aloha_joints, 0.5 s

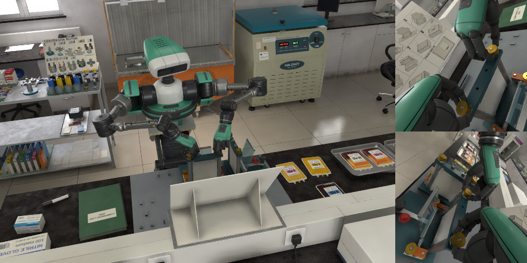R joints 95 32 -77 96 101 -67 -20, 480 25 224, 0 -1 -100, 15 99 -1, 21, tips 14 29 124, 24 65 125, 6 66 125, -10 41 64, -22 39 57. L joints 112 69 -96 120 86 -60 21, 478 177 223, -1 0 -100, -84 54 1, 21, tips 16 -30 124, 23 -65 125, 6 -65 125, -10 -40 61, -21 -40 56. Torso joints 243. Base. Camera 1816 -171 1187, -84 15 -52, 21 98 -4
[1.953, 1.205, -1.675, 2.101, 1.501, -1.040, 0.374, 0.21, 0.016, -0.030, 0.124, 0.023, -0.065, 0.125, 0.006, -0.065, 0.125, -0.010, -0.040, 0.061, -0.021, -0.040, 0.056, 1.650, 0.560, -1.347, 1.669, 1.758, -1.169, -0.342, 0.22, 0.014, 0.029, 0.124, 0.024, 0.065, 0.125, 0.006, 0.066, 0.125, -0.010, 0.041, 0.064, -0.022, 0.039, 0.057, 0.243, 0.000, 0.000, 0.000]

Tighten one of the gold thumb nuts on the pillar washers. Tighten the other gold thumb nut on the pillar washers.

[1.853, 1.017, -1.592, 1.657, 2.215, -1.326, -1.039, 0.06, 0.015, -0.042, 0.121, 0.022, -0.059, 0.123, 0.006, -0.059, 0.123, -0.010, -0.041, 0.057, -0.021, -0.040, 0.053, 1.785, 0.527, -1.470, 1.949, 1.128, -1.372, 1.103, 0.06, 0.017, 0.044, 0.120, 0.023, 0.059, 0.123, 0.006, 0.058, 0.123, -0.010, 0.040, 0.059, -0.021, 0.040, 0.054, 0.239, 0.000, 0.000, 0.000]
